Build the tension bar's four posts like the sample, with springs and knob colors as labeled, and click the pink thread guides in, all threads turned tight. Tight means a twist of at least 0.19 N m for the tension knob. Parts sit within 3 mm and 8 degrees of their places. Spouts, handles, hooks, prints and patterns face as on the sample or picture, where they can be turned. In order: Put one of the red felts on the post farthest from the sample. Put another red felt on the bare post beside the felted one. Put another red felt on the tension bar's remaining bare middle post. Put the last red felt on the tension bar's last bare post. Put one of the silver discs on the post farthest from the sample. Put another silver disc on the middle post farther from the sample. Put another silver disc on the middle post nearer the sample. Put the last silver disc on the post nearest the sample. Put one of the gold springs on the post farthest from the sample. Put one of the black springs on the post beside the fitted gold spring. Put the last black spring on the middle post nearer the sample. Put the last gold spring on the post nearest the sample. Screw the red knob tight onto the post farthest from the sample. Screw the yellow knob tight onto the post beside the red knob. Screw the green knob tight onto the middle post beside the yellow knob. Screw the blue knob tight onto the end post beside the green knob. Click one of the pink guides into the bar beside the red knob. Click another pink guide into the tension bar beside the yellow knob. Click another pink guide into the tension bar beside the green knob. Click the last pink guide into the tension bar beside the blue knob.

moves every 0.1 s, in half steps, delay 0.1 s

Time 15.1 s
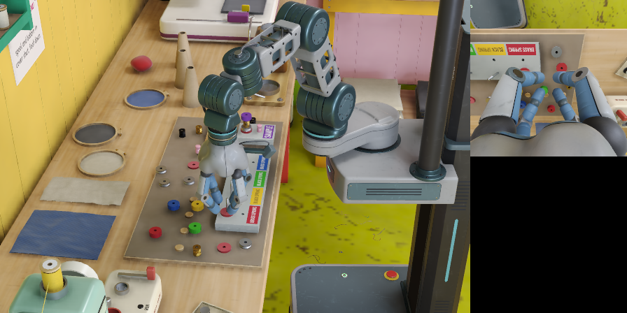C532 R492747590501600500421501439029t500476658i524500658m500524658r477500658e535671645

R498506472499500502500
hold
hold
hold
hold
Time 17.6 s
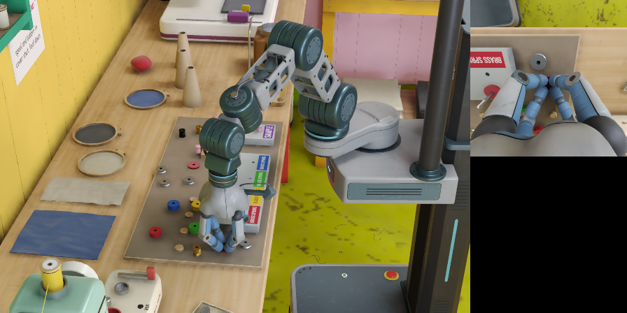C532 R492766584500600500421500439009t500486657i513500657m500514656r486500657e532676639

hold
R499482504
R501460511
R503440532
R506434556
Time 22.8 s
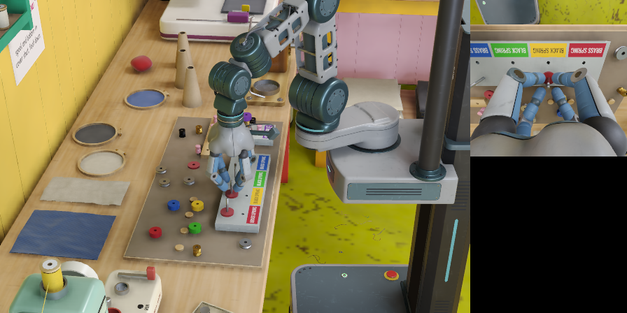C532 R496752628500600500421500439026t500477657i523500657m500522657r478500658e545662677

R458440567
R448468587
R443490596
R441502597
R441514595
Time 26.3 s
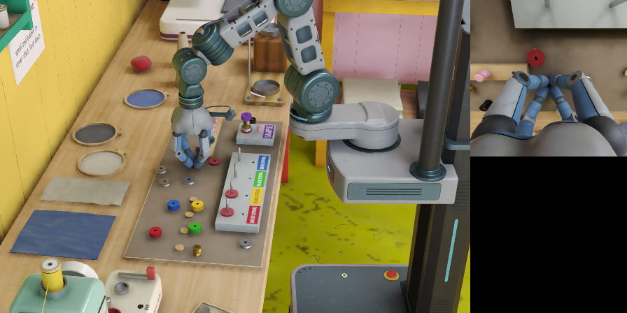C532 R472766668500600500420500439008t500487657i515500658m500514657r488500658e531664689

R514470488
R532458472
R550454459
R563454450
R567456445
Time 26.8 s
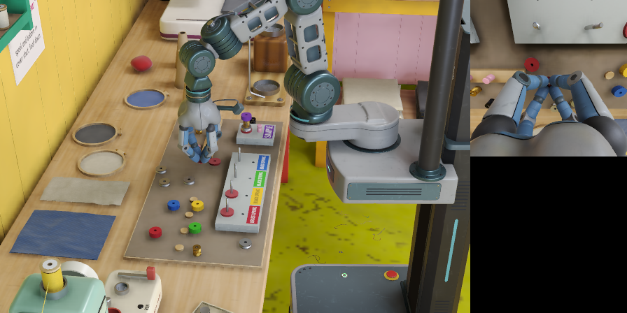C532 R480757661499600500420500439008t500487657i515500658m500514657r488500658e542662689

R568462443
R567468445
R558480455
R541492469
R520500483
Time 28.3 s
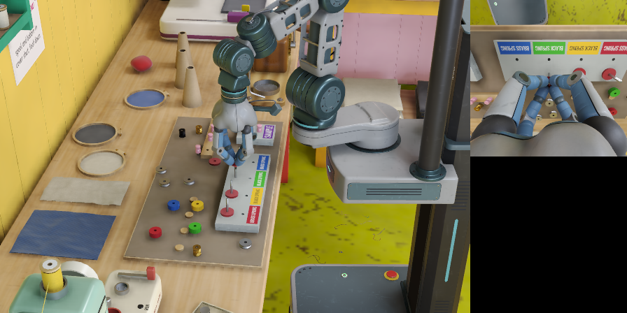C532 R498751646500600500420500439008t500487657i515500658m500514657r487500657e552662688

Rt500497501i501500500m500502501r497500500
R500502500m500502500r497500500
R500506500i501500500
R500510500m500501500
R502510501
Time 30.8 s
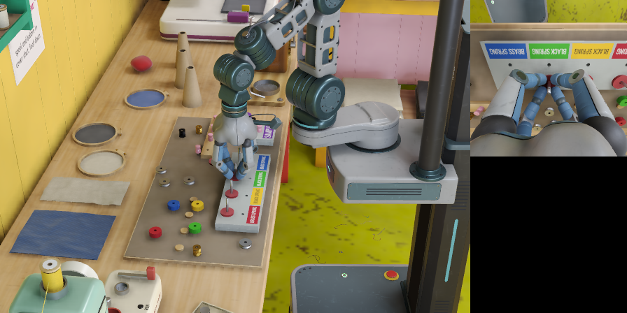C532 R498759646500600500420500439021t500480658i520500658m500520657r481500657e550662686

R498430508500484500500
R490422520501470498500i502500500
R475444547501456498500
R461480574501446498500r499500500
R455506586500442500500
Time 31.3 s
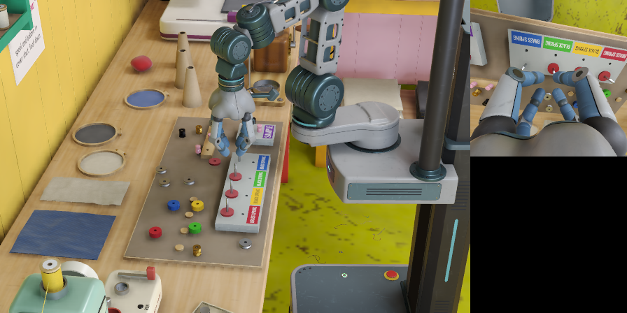C532 R495743653500600500438500421029t500476658i524500658m500524657r477500657e552662694

R457518585500442500500
R464520570500450500500
R473518552500462500500
R485510527500478500500
hold
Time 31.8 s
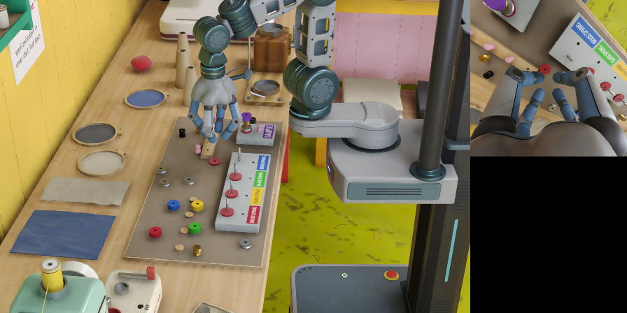C532 R485748671501600500477500403029t500476658i524500658m500524657r476500658e548662700

R500500500
hold
hold
R501526498
R501554498
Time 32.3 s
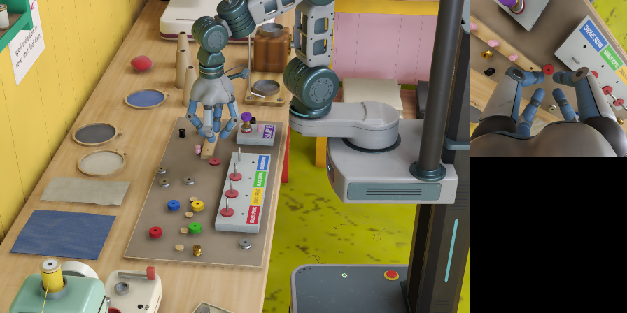C532 R485748672501600500479500402029t500476658i524500658m500524657r476500658e547662699

R500572500
R499572502
R500556500
R500536500
R502516501
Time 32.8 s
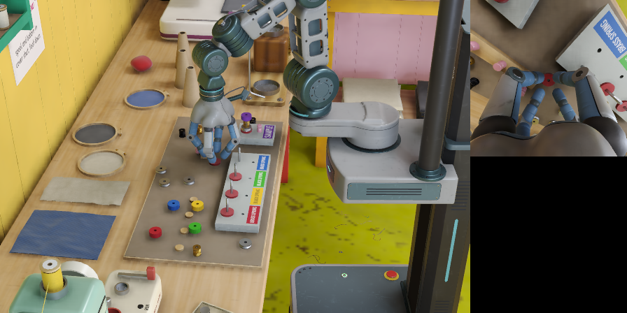C532 R485765671501600500479500402029t500476658i524500658m500524657r476500658e541662697

hold
hold
Rt500505500i495500500m500495500r505500500
hold
Rt500505500i495500500m500495500r505500500
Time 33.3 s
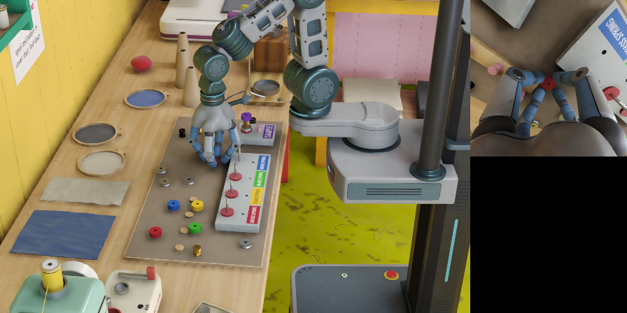C532 R485766671501600500479500402025t500478658i522500658m500522657r478500658e541662697

Rt500506500i494500500m500495500r505500500
Rt500505500i494500500m500495500r505500500
Rt500506500i494500500m500495500r505500500
Rt500506500i494500500m500495500r506500500
Rt500504500i499500500m500495500r506500500
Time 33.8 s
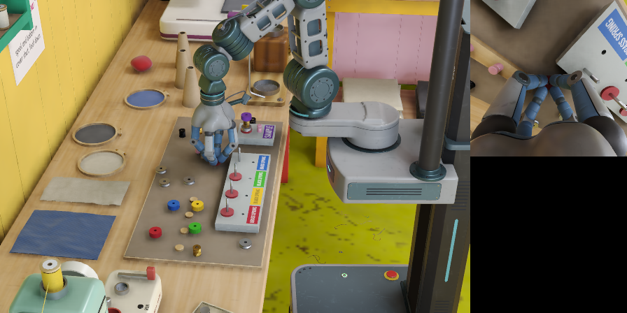C532 R485765672501600500478500402011t500486658i515500658m500515658r485500658e541662697

Rt500503498i496500498m500496498r503500498
Rt500505497i492500496m500493496r507500496
hold
Rt500505497i493500496
hold
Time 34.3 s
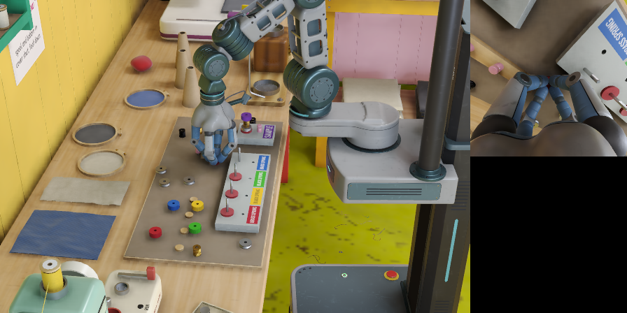C532 R485766671501600500479500402008t500487658i513500658m500514658r486500658e541662697

hold
R498484499501500503500
R503466499501504503500
R518448491500522500500
R536438484500542500500
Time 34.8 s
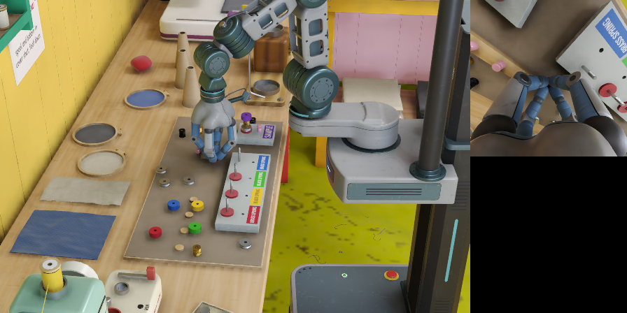C532 R486761671500600500476500403008t500487657i513500657m500514658r486500658e545662698

R553438477500564500500
R563448471500576500500
R556470473501572498500
R542488479501556498500
R522498490501532498500
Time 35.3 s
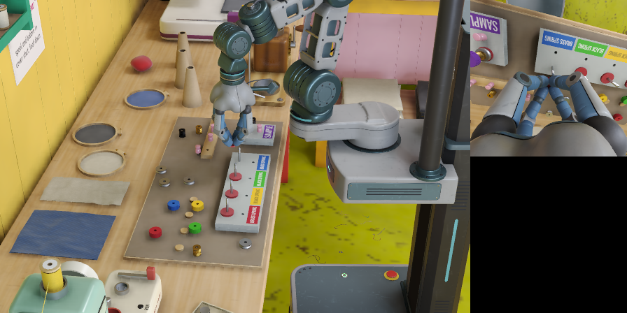C532 R499748665499600500427500432008t500487657i513500657m500514658r486500658e560663699

R509500497
hold
hold
hold
R499504502
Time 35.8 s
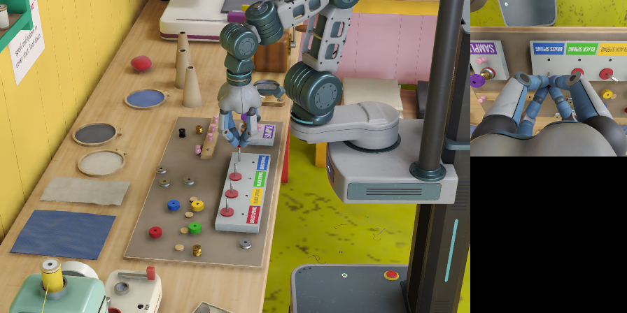C532 R501748664500600501421500439008t500487657i513500657m500514658r486500658e561663699

R500508500
R500510500
R500510500r505500497
Rt500502499i496500498m500496498r504500498
R500502500t500499500i500500499m500499499r501500499
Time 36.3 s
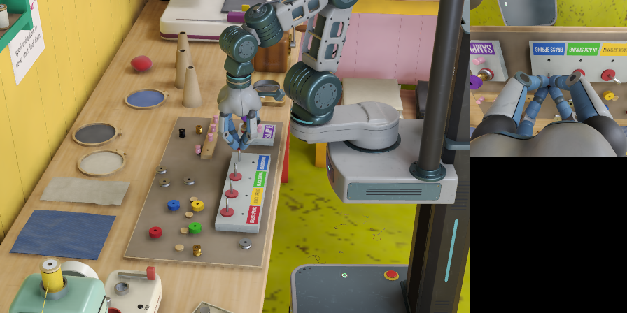C532 R501751664500600501421500439008t500487657i513500657m500514658r486500658e560663698

Rt500497500i502500500m500501500r499500500
Ri502500500m500501500r498500500
Ri502500500m500501500
Ri501500500r499500500
hold
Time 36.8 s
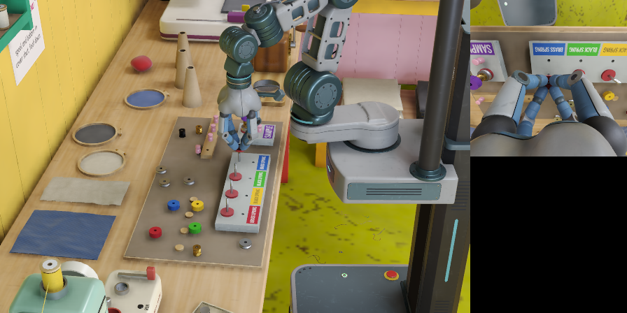C532 R501751664500600501421500439012t500484657i516500657m500515658r484500658e560663698

hold
R500504500
R500510500
R500512500
R500510500
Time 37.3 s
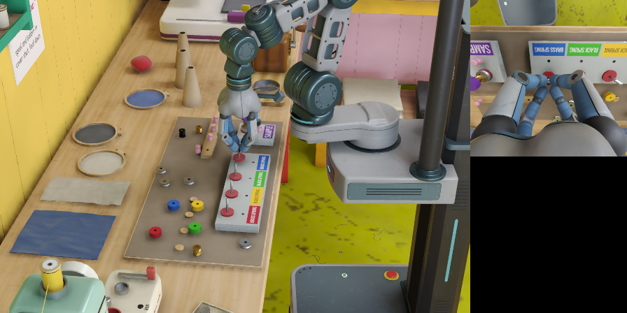C532 R501752664500600501421500439012t500484657i516500657m500515658r484500658e560663698

R500510500
R500510500
R500510500
R500510500
R500512500
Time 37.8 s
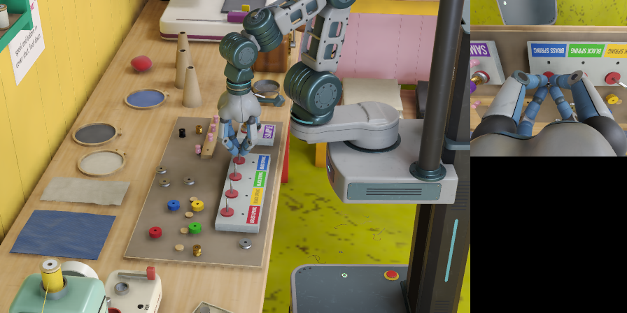C532 R501755664500600501421500439012t500484657i516500657m500515658r484500658e559663698

R499512502
R499510502
R500510500
R502510501
R502510501
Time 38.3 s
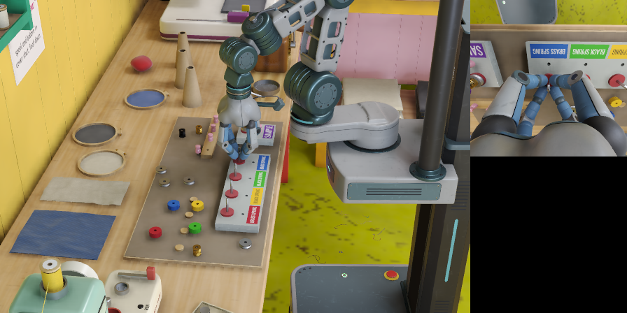C532 R501758664500600501421500439012t500484657i516500657m500515658r484500658e558663697

R500510500
R498510499
R500506500
hold
hold
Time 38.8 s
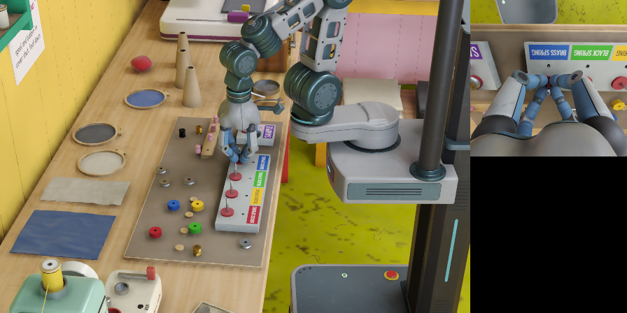C532 R501760664500600501421500439012t500484657i516500657m500515657r484500658e557662696

hold
Rt500495500i505500500m500505500r495500500
R500492500
R500468500
R496444499t500495500i506500500m500506500r494500500
R477434493t500495500m500505500
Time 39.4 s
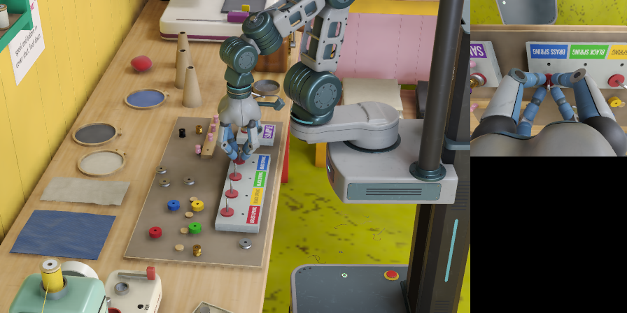C532 R501753664500600501421500439023t500479657i521500657m500521657r479500658e559663698

R453438483498502499500
R423462472
R402488466m500501500
R390504462
R390508462
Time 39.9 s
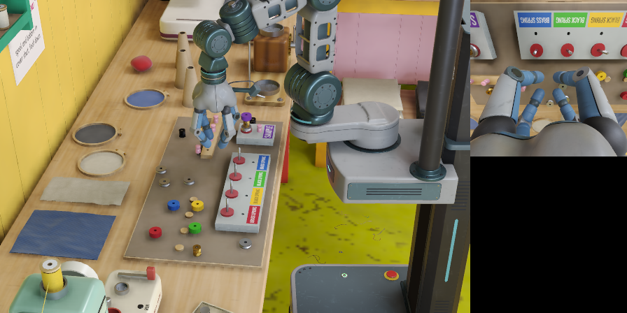C532 R481745657501600500420501439031t500475657i525500657m500525658r475500658e543662688

R392510463
R394510463
R409510468
R430510474
R462506486
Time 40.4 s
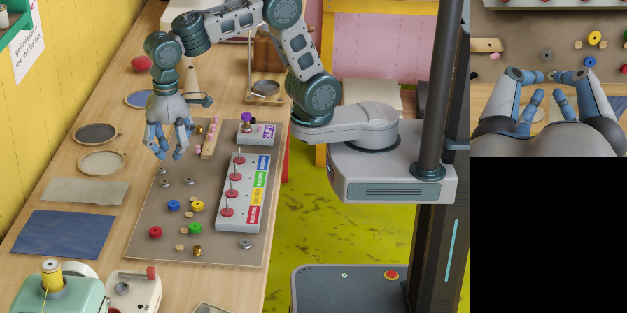C532 R457747648501600500420501439031t500475657i525500657m500525658r475500658e521669677

hold
R498500499
R500500500
hold
R500514500
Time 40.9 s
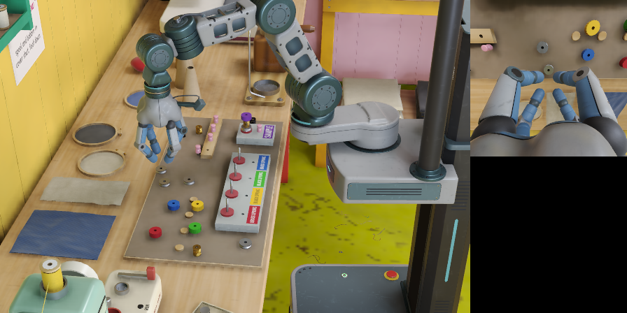C532 R455748648500600500420500439031t500475657i525500657m500525658r475500658e520669677

R500540500
R500562500
R500572500
R500562500
R500544500
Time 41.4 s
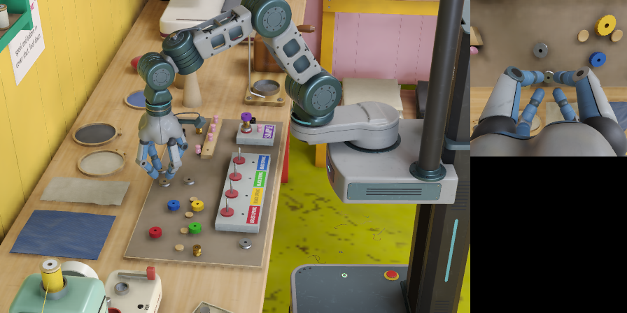C532 R455762648500600500420500439031t500475657i525500657m500525658r475500658e516671675

R502524501
R502510501
hold
hold
Rt500505500i495500500m500495500r505500500
hold
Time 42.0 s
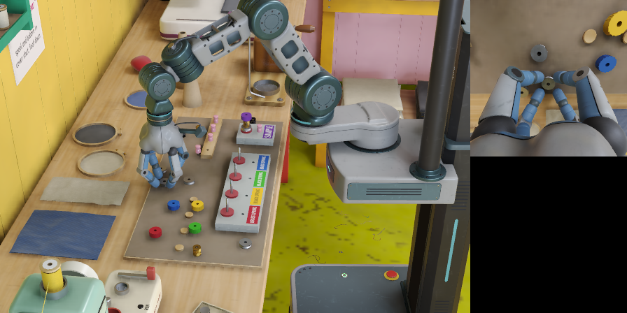C532 R455765648500600500420500439029t500476657i524500657m500524658r476500658e515672675

Ri495500500m500495500r505500500
Rt500505500i495500500m500495500r505500500
Rt500505500i495500500m500495500r506500500
Rt500501500i499500499m500499499r502500499
Rt500503498i492500496m500492496r508500496
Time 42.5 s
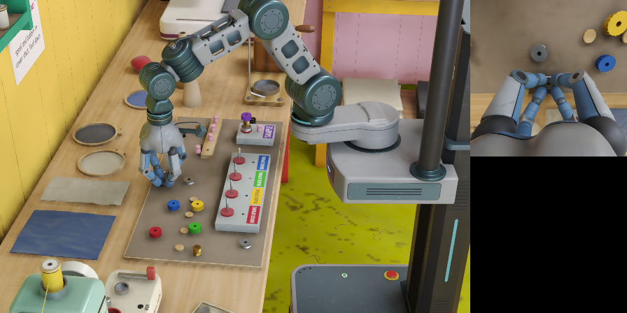C532 R455765648500600500420500439017t500482658i518500658m500518658r482500658e516672675

Ri493500496
Rt500505498i492500497m500491497r509500497
Rt500505498i494500497m500494497r506500497
Ri492500497m500493497r507500497
Rt500504498i491500496m500492496r508500496
Ri490500495m500490495r510500495
R500500500t500505497i489500494r511500494
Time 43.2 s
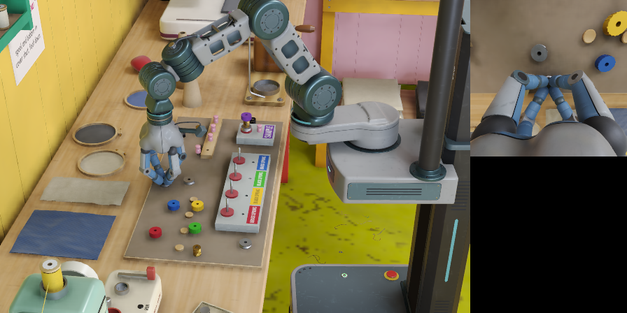C532 R455765648500600500420500439009t500486656i514500656m500513656r487500656e516672675

R509488492t500506497i488500494m500488494r512500494
R521472479t500507497i487500493m500487493r513500493
R545460457t500508496i485500492m500486492r514500492
R563458438i484500491m500485491r515500491
R572462428t500509495i483500490m500484490r516500490
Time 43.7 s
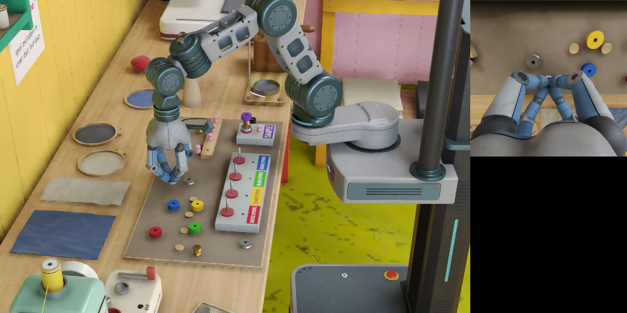C532 R463758639500600500420499439008t500486656i514500656m500513656r487500656e523669673

R575464427t500510495i482500490m500483490r518500490
R575468427t500511494i481500489m500481489r519500489
R577470425i480500488m500480488r520500488
R577472425
R574476429
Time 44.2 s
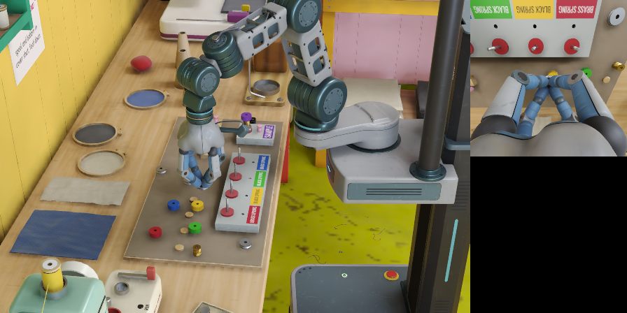C532 R483750620500600500420500439008t500486656i514500656m500513656r487500656e535665667

R561486439
R546496453
R525500474
R509500492
hold
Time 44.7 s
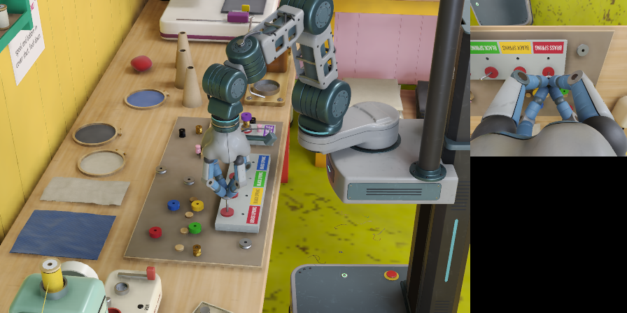C532 R494748610500600500420500439008t500486656i514500656m500513656r487500656e539665663

hold
hold
hold
R499504502
R499510502
R500512500
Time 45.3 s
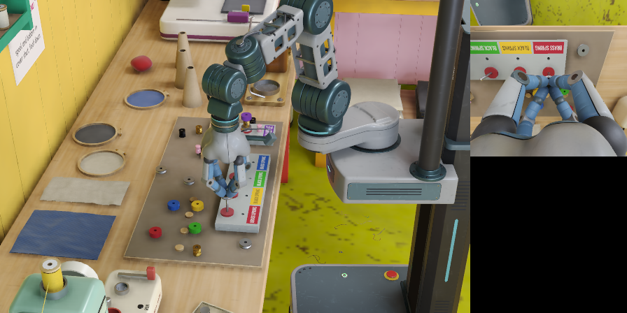C532 R493749610500600500420500439008t500486656i514500656m500513656r487500656e539665663

R500510500
R500510500
R500510500
R500510500
R500510500
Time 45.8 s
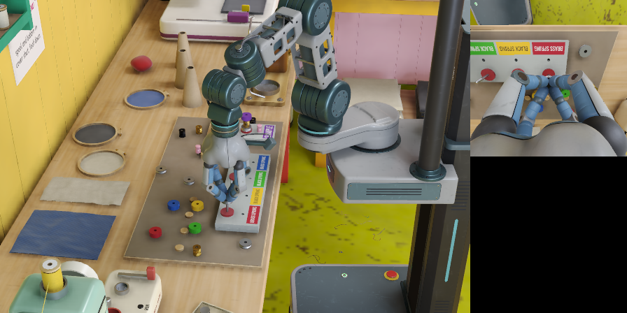C532 R493752610500600500420500439008t500486656i514500656m500513656r487500656e538665662

R500510500
R500510500
R502510501
R501510503
R500510500
